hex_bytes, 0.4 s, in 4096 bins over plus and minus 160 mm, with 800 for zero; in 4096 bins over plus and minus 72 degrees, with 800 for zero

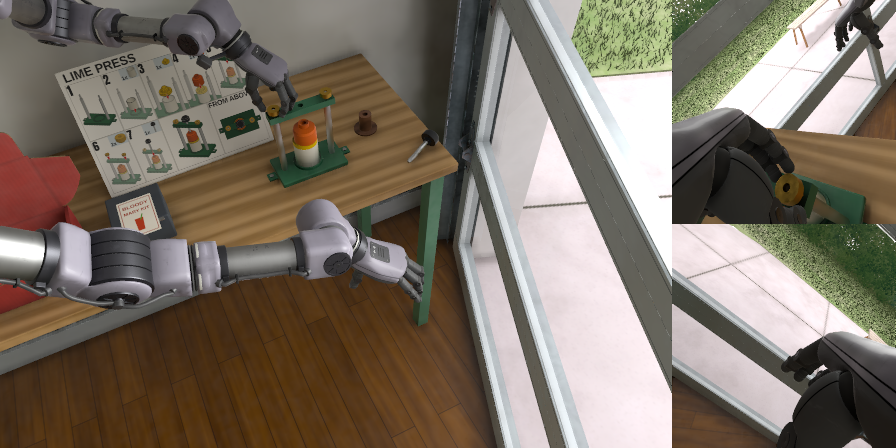R 32 898 596, 0 100 0, 100 0 4, 96, tips 15 -12 123, 26 105 124, 5 106 125, -16 106 122, -40 102 103. L -190 764 965, 0 100 0, -96 0 29, 32, tips 15 -23 124, 23 -71 125, 5 -70 125, -11 -40 66, -27 -38 59. Base. Camera 961, -5 77 64, 100 7 0

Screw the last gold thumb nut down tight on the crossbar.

8008008008008008000008008008008008008008008008008008008008008008007FB7F47F58037FE313A99800800800800800800800800800800800800800800800800800800
